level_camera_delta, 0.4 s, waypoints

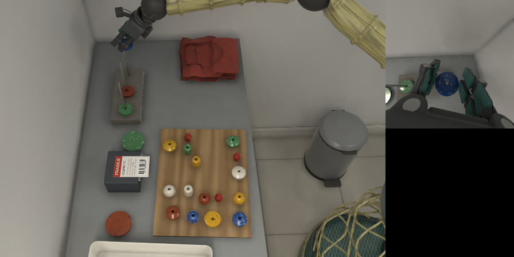R -253 989 1018, -57 79 20, 34 0 94, 53. Base. Camera 1234, -1 84 55, 100 1 0

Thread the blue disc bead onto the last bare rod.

R484495514501501501494 B500500500
